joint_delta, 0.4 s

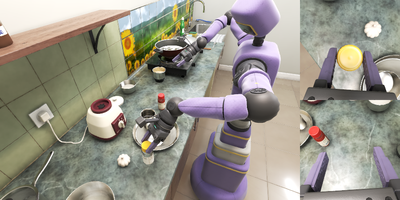R joints 141 48 -147 126 27 -15 -91, 416 -78 224, 64 55 -54, 64 -76 -1, 68. L joints 31 108 -42 106 -118 52 72, 327 493 175, 42 48 -77, 75 -67 0, 38. Torso joints 358. Camera 129 785 654, 39 -68 -62, -89 -45 -7

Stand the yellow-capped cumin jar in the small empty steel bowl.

R500499500499500500500500 L549566555584618507366495
